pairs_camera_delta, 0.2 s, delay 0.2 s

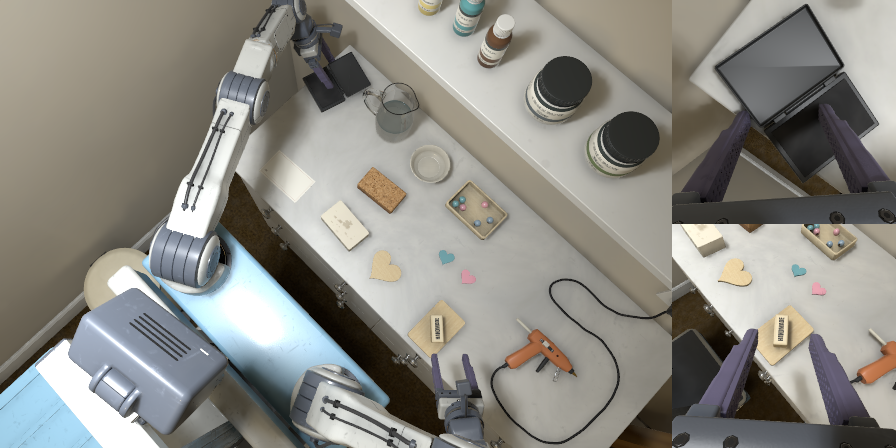R 235 281 1194, 2 -50 86, 100 1 -1, 52. L -16 -399 1518, 37 35 86, -5 93 -36, 70. Camera 1414, -1 -22 -97

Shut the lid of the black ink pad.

R: position x=+0 y=+0 z=+0 | L: position x=+1 y=+2 z=+7 rotation rx=+2.7 ry=+1.0 rz=-0.1 grip=-2
